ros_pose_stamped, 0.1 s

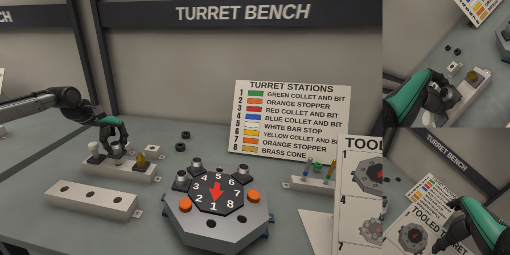R 459 -404 306, 42 0 -91, 91 -1 42, 96, tips 15 -12 123, 21 106 124, 4 106 125, -13 107 122, -28 104 102. L 709 231 109, 0 0 -100, -87 50 0, 26, tips 15 -26 124, 24 -67 125, 7 -66 126, -10 -40 60, -21 -39 54. Base. Head -1 15. Camera 186 -2 440, 89 -2 -45, -2 -100 0
right_pose: {position: {x: 0.4590, y: -0.4045, z: 0.3059}, orientation: {x: 0.693, y: 0.688, z: 0.153, w: 0.154}}
right_gripper: {position: 0.0960}
right_thumb: {thumb_x: 0.0150, thumb_y: -0.0120, thumb_z: 0.1231}
right_index: {index_x: 0.0211, index_y: 0.1056, index_z: 0.1242}
right_middle: {middle_x: 0.0040, middle_y: 0.1063, middle_z: 0.1253}
right_ring: {ring_x: -0.0125, ring_y: 0.1067, ring_z: 0.1216}
right_little: {little_x: -0.0281, little_y: 0.1044, little_z: 0.1022}
left_pose: {position: {x: 0.7092, y: 0.2315, z: 0.1087}, orientation: {x: 0.502, y: -0.865, z: -0.001, w: 0.001}}
left_gripper: {position: 0.0258}
left_thumb: {thumb_x: 0.0152, thumb_y: -0.0257, thumb_z: 0.1244}
left_index: {index_x: 0.0241, index_y: -0.0665, index_z: 0.1250}
left_middle: {middle_x: 0.0065, middle_y: -0.0664, middle_z: 0.1257}
left_ring: {ring_x: -0.0097, ring_y: -0.0401, ring_z: 0.0597}
left_little: {little_x: -0.0211, little_y: -0.0394, little_z: 0.0542}
base: {forward: 0.0000, left: 0.0000, turn_left: 0.000}
head: {pan: -0.024, tilt: 0.262}

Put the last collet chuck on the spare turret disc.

right_pose: {position: {x: 0.4585, y: -0.4047, z: 0.3057}, orientation: {x: 0.693, y: 0.688, z: 0.153, w: 0.153}}
left_pose: {position: {x: 0.6957, y: 0.2150, z: 0.1459}, orientation: {x: 0.501, y: -0.865, z: -0.001, w: 0.001}}
left_gripper: {position: 0.0108}
left_thumb: {thumb_x: 0.0173, thumb_y: -0.0491, thumb_z: 0.1169}
left_index: {index_x: 0.0222, index_y: -0.0563, index_z: 0.1223}
left_middle: {middle_x: 0.0055, middle_y: -0.0539, middle_z: 0.1203}
left_ring: {ring_x: -0.0097, ring_y: -0.0407, ring_z: 0.0579}
left_little: {little_x: -0.0211, little_y: -0.0404, little_z: 0.0522}
